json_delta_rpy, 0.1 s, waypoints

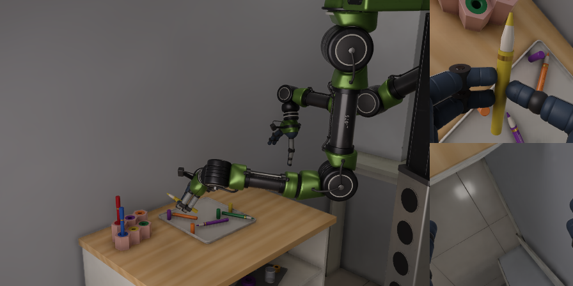R 639 131 150, 28 15 -95, 95 10 30, 126, tips 0 -75 146, 12 73 147, -12 73 147. L 354 613 109, 43 45 -78, 88 -39 25, 7, tips 0 12 128, 12 -12 130, -12 -12 130. Base. Camera -1053 940 781, 91 -28 -31, -30 -96 1

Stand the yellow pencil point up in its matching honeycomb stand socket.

{"right": {"position": {"x": 0.1, "y": -0.3, "z": -0.3}, "rotation": {"roll": -0.2, "pitch": 0.3, "yaw": 0.0}, "thumb": {"thumb_x": 0.0, "thumb_y": 0.2, "thumb_z": 0.1}, "index": {"index_x": 0.0, "index_y": -0.1, "index_z": -0.2}, "middle": {"middle_x": 0.0, "middle_y": -0.1, "middle_z": -0.2}}, "left": {"position": {"x": 3.8, "y": 84.4, "z": 27.1}, "rotation": {"roll": 28.5, "pitch": -9.0, "yaw": -6.9}, "grip": 0.00, "thumb": {"thumb_x": 0.0, "thumb_y": -2.5, "thumb_z": -0.9}, "index": {"index_x": 0.0, "index_y": 2.1, "index_z": -1.1}, "middle": {"middle_x": 0.0, "middle_y": 1.2, "middle_z": -0.8}}, "base": {"forward": 0.1, "left": -0.3, "turn_left": 0.0}}
